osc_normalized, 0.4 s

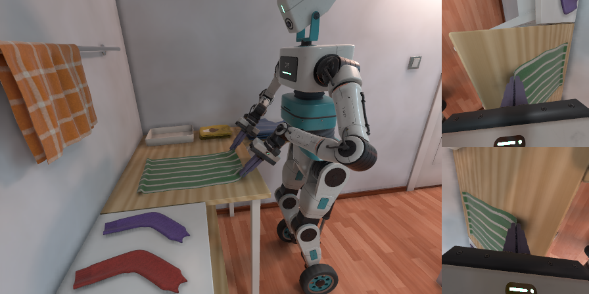R 384 -130 809, 64 19 -75, -76 -1 -65, 2. L 379 149 810, 64 -16 -75, 76 1 65, 2. Base. Camera 536 1018 1322, -7 -92 -40, -99 10 -6

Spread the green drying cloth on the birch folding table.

[-0.186, -0.006, -0.036, -0.008, 0.055, 0.000, 1.00, -0.186, -0.003, -0.037, 0.008, 0.054, 0.000, 1.00, 0.000, 0.000, 0.000]
